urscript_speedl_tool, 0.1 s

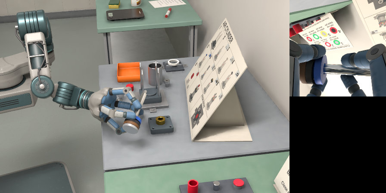R -49 643 998, 90 4 -43, 19 -93 32, 42, tips 0 -40 156, 21 0 151, 0 20 151, -40 0 156. Base. Camera 767, -2 51 86, 100 4 0

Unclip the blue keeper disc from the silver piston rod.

speedl(in_tool([0.012, -0.074, 0.004, 0.01, -0.01, 1.70]), a=5)
rq_move(212)
set_thumb([0.000, 0.000, 0.000])
set_index([0.000, 0.000, 0.000])
set_middle([0.000, 0.000, 0.000])
set_ring([0.000, 0.000, 0.000])
set_base([0.000, 0.000, 0.00])
